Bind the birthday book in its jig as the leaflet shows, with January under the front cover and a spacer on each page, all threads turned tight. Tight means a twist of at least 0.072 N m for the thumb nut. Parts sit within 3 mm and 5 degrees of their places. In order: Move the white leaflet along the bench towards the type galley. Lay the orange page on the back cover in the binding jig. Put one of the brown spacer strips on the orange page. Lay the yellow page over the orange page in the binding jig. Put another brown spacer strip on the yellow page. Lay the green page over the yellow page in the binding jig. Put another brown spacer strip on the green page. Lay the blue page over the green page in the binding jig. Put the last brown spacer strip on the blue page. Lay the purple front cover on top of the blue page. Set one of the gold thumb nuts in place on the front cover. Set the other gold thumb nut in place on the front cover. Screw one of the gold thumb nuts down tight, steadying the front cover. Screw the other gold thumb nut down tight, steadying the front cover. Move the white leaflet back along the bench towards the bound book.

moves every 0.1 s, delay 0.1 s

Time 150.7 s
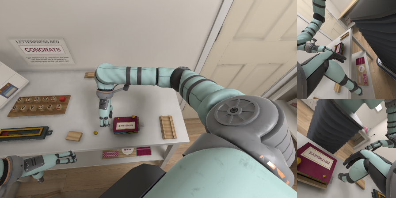C553 R461632317501600500485500401026t512520604i518559605m503559605e537584336 L433624269500600500421500439080t513511603i518410604m503411605e383581191 E460549

R462515486501493501500t500499500
R476520491501496501500
R491520496500498501500
R499515499
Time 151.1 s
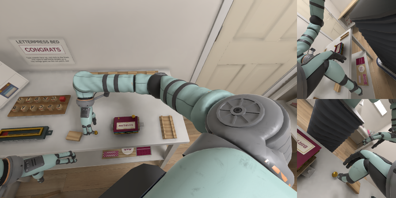C553 R446640312501600499495500400028t513519604i518560605m503559605e515587328 L433624269500600500421500439080t513511603i518410604m503411605e383581191 E460549

hold
hold
hold
R501506500
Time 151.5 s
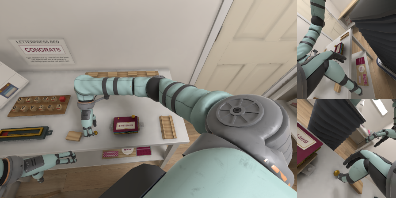C553 R446642312500600500495500400028t513519604i518560605m503559605e515588328 L433624269500600500421500439080t513511603i518410604m503411605e383581191 E460549

R501512501
R501512500
R501510500
R501509500
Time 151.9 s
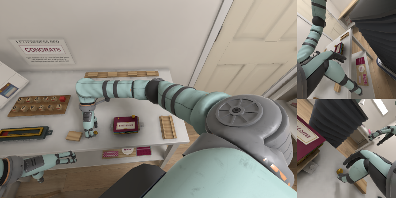C553 R446648313500600500495500400028t513519604i518560605m503559605e514590325 L433624269500600500421500439080t513511603i518410604m503411605e383581191 E460549

R501507499
R501504500
hold
hold
